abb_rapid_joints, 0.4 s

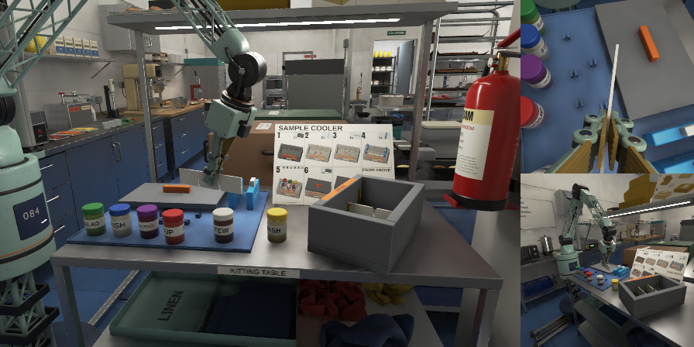R joints 1 45 97 10 62 16, 719 41 1008, -38 15 -91, 38 92 -1, 2. Torso joints 200. Base. Camera 988 -910 1302, -12 95 -28, 99 12 -2
MoveAbsJ [0.6,44.9,96.5,9.5,61.8,15.7], vmax, fine, tool0;
g_MoveTo 2.4;
Set_torso [199.8];
Set_base [0.0,0.0,0.0];

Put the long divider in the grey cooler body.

MoveAbsJ [3.8,48.1,86.9,15.6,65.6,27.4], vmax, fine, tool0;
g_MoveTo 0.0;
Set_base [0.0,0.2,0.0];
